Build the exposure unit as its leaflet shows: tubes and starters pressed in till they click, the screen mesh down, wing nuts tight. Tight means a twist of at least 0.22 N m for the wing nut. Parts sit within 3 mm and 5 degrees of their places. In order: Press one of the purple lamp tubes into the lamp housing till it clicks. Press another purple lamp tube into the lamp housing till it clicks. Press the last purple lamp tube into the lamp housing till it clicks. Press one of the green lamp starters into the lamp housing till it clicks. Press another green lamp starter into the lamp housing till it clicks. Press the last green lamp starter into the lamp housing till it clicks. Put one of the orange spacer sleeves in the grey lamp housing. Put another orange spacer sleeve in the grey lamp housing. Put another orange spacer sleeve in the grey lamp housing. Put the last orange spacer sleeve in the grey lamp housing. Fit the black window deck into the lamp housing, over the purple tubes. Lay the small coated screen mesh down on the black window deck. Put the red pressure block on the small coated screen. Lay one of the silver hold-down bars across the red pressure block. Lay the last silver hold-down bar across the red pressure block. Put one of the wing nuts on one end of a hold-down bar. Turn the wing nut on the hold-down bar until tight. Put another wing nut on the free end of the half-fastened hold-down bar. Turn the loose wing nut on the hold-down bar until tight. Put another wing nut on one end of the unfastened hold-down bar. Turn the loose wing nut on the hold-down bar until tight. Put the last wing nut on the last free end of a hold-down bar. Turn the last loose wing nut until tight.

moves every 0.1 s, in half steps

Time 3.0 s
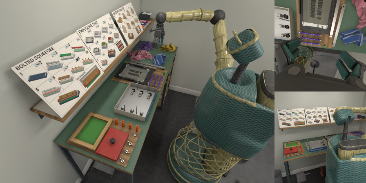C542 R550642566500600499549501587112e670586578

R499500498500500500460
R502512495500490500460
R504530489500472500460
R505556484500450500460
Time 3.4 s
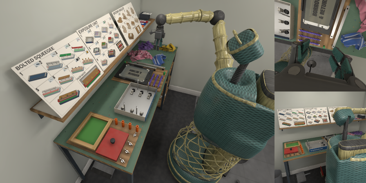C542 R551647564500600500536500593065e670587580

R505582475500428500460e495548536
R508596471500418500471e494556541
R508598471500416500500e493556539
R509594469500414500500e491554536
